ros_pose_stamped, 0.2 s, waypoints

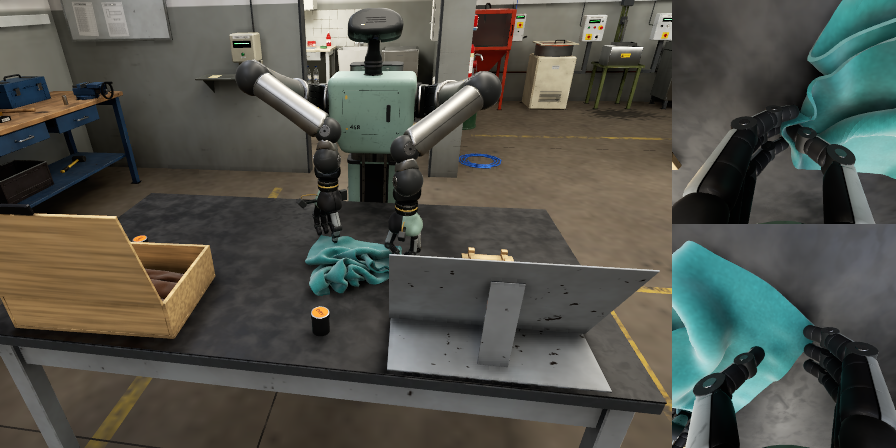R 503 -88 39, 0 1 -100, -83 -56 -1, 45, tips 0 -32 145, 23 30 147, 0 31 147, -23 31 146. L 589 136 20, -1 0 -100, -17 -99 1, 3, tips 0 12 144, 23 7 143, 0 -8 147, -23 1 146. Base. Camera 1628 130 666, -87 -15 -46, -16 99 -3
right_pose: {position: {x: 0.5028, y: -0.0882, z: 0.0385}, orientation: {x: -0.884, y: 0.467, z: 0.000, w: 0.004}}
right_gripper: {position: 0.0454}
right_thumb: {thumb_x: 0.0000, thumb_y: -0.0321, thumb_z: 0.1450}
right_index: {index_x: 0.0230, index_y: 0.0304, index_z: 0.1467}
right_middle: {middle_x: 0.0000, middle_y: 0.0311, middle_z: 0.1466}
right_ring: {ring_x: -0.0230, ring_y: 0.0305, ring_z: 0.1462}
left_pose: {position: {x: 0.5888, y: 0.1357, z: 0.0198}, orientation: {x: 0.996, y: -0.086, z: -0.007, w: 0.002}}
left_gripper: {position: 0.0027}
left_thumb: {thumb_x: 0.0000, thumb_y: 0.0119, thumb_z: 0.1444}
left_index: {index_x: 0.0230, index_y: 0.0066, index_z: 0.1430}
left_middle: {middle_x: 0.0000, middle_y: -0.0085, middle_z: 0.1467}
left_ring: {ring_x: -0.0230, ring_y: 0.0007, ring_z: 0.1461}
base: {forward: 0.0000, left: 0.0000, turn_left: 0.000}

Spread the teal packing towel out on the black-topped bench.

right_pose: {position: {x: 0.5024, y: -0.0884, z: 0.0428}, orientation: {x: -0.884, y: 0.467, z: 0.001, w: 0.004}}
right_gripper: {position: 0.0459}
right_thumb: {thumb_x: 0.0000, thumb_y: -0.0325, thumb_z: 0.1449}
right_index: {index_x: 0.0230, index_y: 0.0308, index_z: 0.1466}
right_middle: {middle_x: 0.0000, middle_y: 0.0317, middle_z: 0.1467}
right_ring: {ring_x: -0.0230, ring_y: 0.0307, ring_z: 0.1461}
left_pose: {position: {x: 0.5883, y: 0.1360, z: 0.0171}, orientation: {x: 0.996, y: -0.086, z: -0.007, w: 0.002}}
left_gripper: {position: 0.0000}
left_thumb: {thumb_x: 0.0000, thumb_y: -0.0077, thumb_z: 0.1341}
left_index: {index_x: 0.0230, index_y: 0.0104, index_z: 0.1407}
left_middle: {middle_x: 0.0000, middle_y: 0.0038, middle_z: 0.1418}
left_ring: {ring_x: -0.0230, ring_y: 0.0103, ring_z: 0.1412}
base: {forward: 0.0000, left: -0.0001, turn_left: 0.000}
